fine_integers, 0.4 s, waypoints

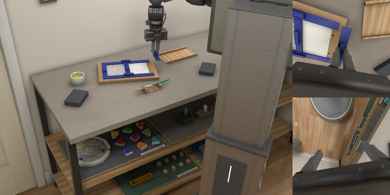R 314 42 945, 0 0 -100, 0 100 0, 110. L 350 573 897, 0 0 -100, 65 -76 0, 11. Base. Camera -1079 -151 1661, 73 40 -55, 48 -88 0
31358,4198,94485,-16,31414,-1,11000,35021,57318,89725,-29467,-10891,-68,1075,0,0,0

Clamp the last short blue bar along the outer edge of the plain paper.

31378,4178,94518,-17,31405,6,11000,31104,58620,86506,-29764,-10109,-27,0,0,0,0
